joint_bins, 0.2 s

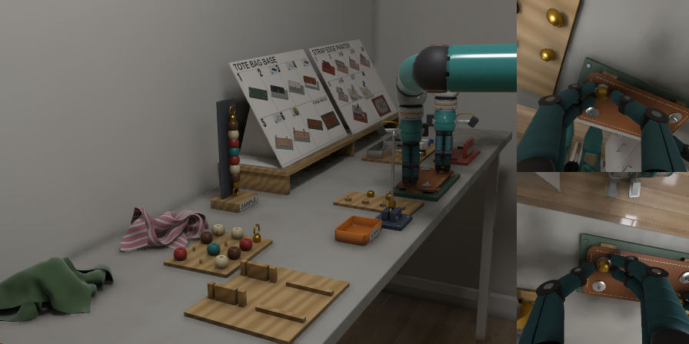R joints 70 63 -57 123 79 -92 -20, 387 -183 45, -1 0 -100, -6 100 0, 22, tips 0 -20 145, 12 19 146, -12 19 146. L joints 103 26 -86 84 -88 78 -1, 456 -48 45, -1 0 -100, 17 -99 0, 21, tips 0 20 145, 12 -19 147, -12 -19 147. Torso joints 455. Base. Camera 273 1489 484, 34 -90 -27, -94 -35 -3

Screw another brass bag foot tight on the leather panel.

131 130 124 128 130 132 40 44 128 128 128 128 128 128 128 128 128 128 128 128 128 128 128 216 43 128 128 128 128 128 128 128 128 128 128 128 128 128
